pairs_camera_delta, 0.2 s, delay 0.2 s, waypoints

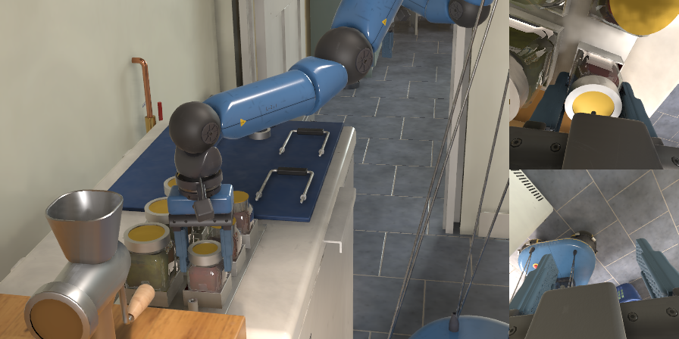R 347 -315 2184, 5 92 40, 62 -34 71, 94. L -76 143 1214, 5 92 40, 100 -3 -7, 57. Base. Camera 677, -5 -92 -40

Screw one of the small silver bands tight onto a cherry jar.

R: position x=+0 y=-1 z=+1 | L: position x=+0 y=-1 z=+0 rotation rx=+0.0 ry=+0.0 rz=+0.1 grip=+13 | base forward=+0 left=+0 turn_left=+0.0
